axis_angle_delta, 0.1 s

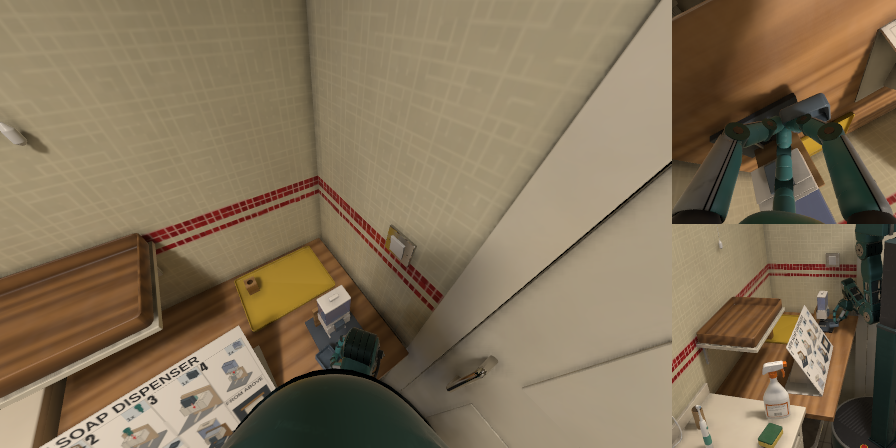R 305 -13 70, 29 44 -85, 26 82 51, 1, tips 0 -9 152, 9 5 153, -7 4 152. Base. Camera 111 -1 818, 70 -1 -71, -2 -100 0

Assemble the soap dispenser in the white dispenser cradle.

position: 2.7 -4.0 -0.4; rotation: -0.49 -0.60 -0.64 6.8; gripper: 0.0; thumb: 0.1 0.5 -0.3; index: -1.0 -0.7 -0.7; middle: 0.6 0.0 -0.3
base: 0.0 0.0 0.0
